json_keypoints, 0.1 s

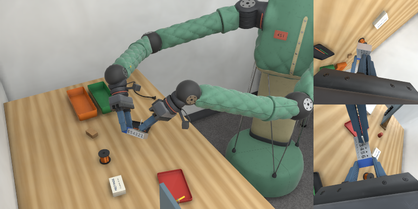R 1013 -427 136, 51 51 -69, 79 3 61, 40. L 1006 -359 159, 47 -63 -62, 79 -2 61, 2. Camera 1706 102 839, -71 -41 -57, -48 88 -3
{"right": {"points": [952.2, -488.2, 219.3, 989.8, -427.7, 118.2, 1037.1, -425.7, 154.6]}, "left": {"points": [949.6, -284.1, 233.5, 1014.3, -359.4, 165.2, 996.9, -359.0, 151.9]}}

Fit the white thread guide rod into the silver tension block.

{"right": {"points": [951.9, -488.9, 219.8, 1005.3, -427.3, 131.2, 1021.1, -426.7, 143.4]}, "left": {"points": [949.9, -284.3, 233.2, 1021.7, -359.7, 170.2, 990.0, -359.0, 146.0]}}
